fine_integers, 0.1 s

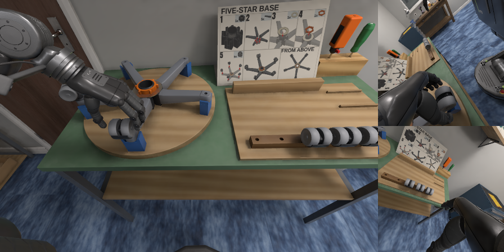R 326 -360 255, 1 0 -100, 100 0 1, 96, tips 15 -12 123, 21 106 124, 4 106 125, -13 107 122, -28 104 102. L 341 307 151, -3 5 -100, -34 94 6, 72, tips 15 -3 125, 21 -90 126, 4 -90 126, -13 -91 122, -27 -89 109. Base. Head 22 39. Camera 158 32 434, 60 29 -74, 37 -93 -6
32648,-36031,25465,22200,22169,58,9600,1496,-1205,12306,2111,10567,12423,396,10634,12532,-1254,10670,12162,-2815,10437,10222,34103,30677,15119,5428,-30731,-829,7190,1542,-329,12456,2145,-9011,12558,426,-9027,12582,-1257,-9110,12202,-2695,-8890,10920,0,0,0,3799,6757

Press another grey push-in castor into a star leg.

32650,-36039,25461,22198,22169,59,9600,1492,-1200,12307,2112,10562,12425,393,10631,12533,-1256,10666,12164,-2816,10434,10224,34610,29618,19062,4490,-30901,-835,7141,1537,-361,12458,2144,-9064,12556,429,-9086,12577,-1255,-9105,12206,-2770,-9244,10779,-1,1,-1,3792,6754
